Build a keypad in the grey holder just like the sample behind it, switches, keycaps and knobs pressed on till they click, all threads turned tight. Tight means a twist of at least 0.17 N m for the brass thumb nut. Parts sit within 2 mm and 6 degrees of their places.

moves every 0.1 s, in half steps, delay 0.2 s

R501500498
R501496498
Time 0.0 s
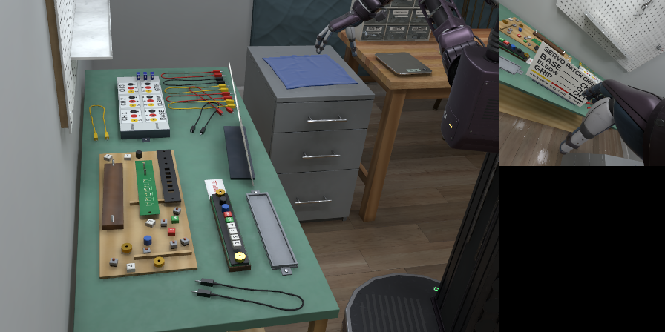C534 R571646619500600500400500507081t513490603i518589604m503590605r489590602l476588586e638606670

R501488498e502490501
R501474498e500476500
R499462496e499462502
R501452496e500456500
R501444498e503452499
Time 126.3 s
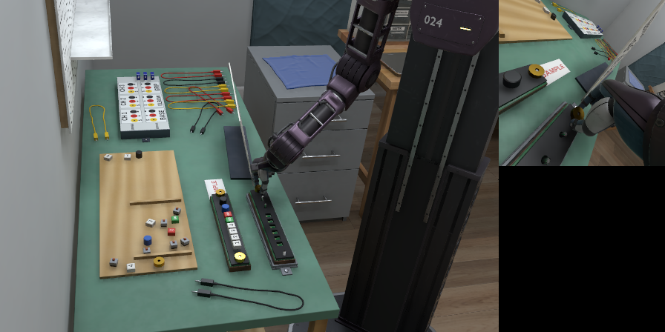C534 R523718551500600500458500591013t513522604i512557606m505538553r492534548l482534543e576635564

R502498501500406500500i500503500m500499507r500500505
R501500498500406500500m500500505r500500504e469458574
R501500498500406500500m500501504
R501500498500406500500i500499500r500500502l500500501
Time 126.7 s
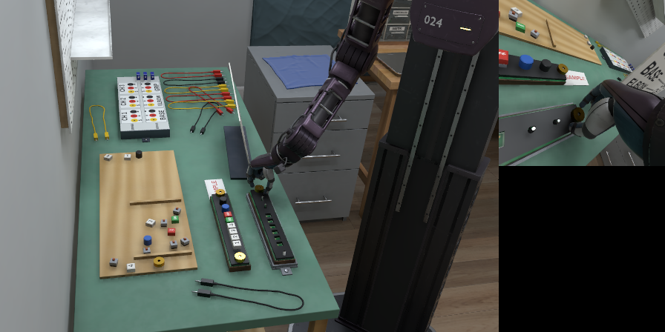C534 R522718551500600501414500551020t512517604i512562605m505536558r492533551l482533546e576629578

R500500500498406499500r500500502l500500501
R498498499498406499500l500500501e449462538
R498498499498406499500l500500501
R497498495499406502500l501500502
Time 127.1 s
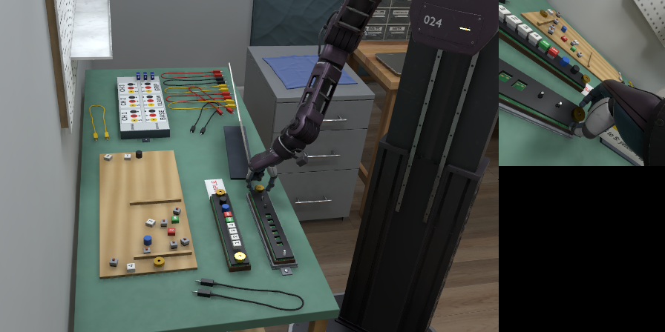C534 R523718551500600501401500487020t512517604i512562605m505537562r492534555l482533548e567621589

R499500497500412500500
R504500501501444498500
R503498503501480498500
R500498500500496500500
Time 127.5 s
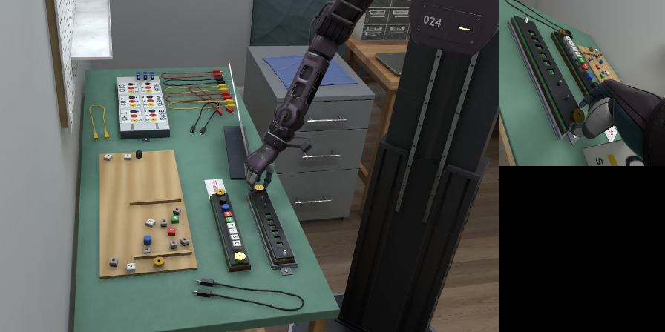C534 R522718550499600500430499429020t512517604i512562605m505537562r492534555l482533550e564618592

R499500497
hold
hold
R501498498500506500500t500505500i500494500
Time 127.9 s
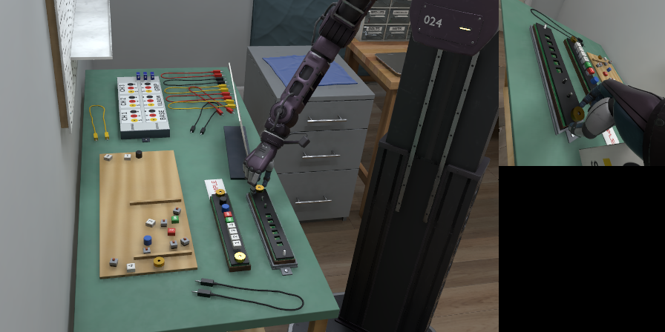C534 R523718551500600500437500422020t512517604i512562605m505537562r492534556l482533550e566619592

R501498498500510500500
R499500497500514500500i500494500
R499500496500518500500t500504500i500494500
R499500496500526500500t500503500i500499500
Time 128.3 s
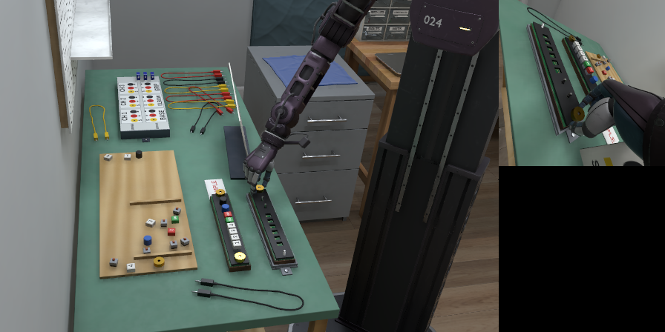C534 R523718551500600500434500425015t512520604i512558606m505537562r492534556l482533550e566619592

R501500498500538500500t500499500i500498499e466488506
R501500498500560500500t501505499i501493498r500500499
R501498498502580501500t502511497i502487496m500500497r500500497l500500498
R503500499503592499500t503516496i503485496
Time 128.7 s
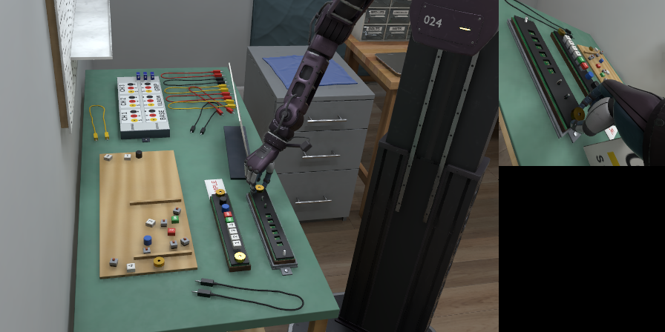C534 R522718551500600499421500438013t512521604i512556606m505537562r492534556l482533550e561617593

R503500497500592500500i502487496
R502500494500594500500t504516496i502487496m500500497r500500498l500500498e545540458
R501500496500594500500r500500498
R501500496500596500500m500500497r500500498l501500498
